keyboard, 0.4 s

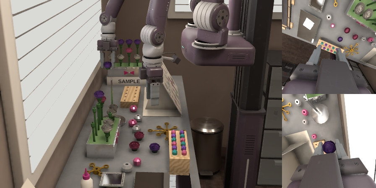R -161 504 1726, -2 98 -20, -100 0 9, 41. L 40 472 1204, 1 100 1, -20 0 98, 51. Base. Camera 741, 0 35 94, 100 0 0

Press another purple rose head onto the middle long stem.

R> a3 r11 s94 e3 x10 L> s1
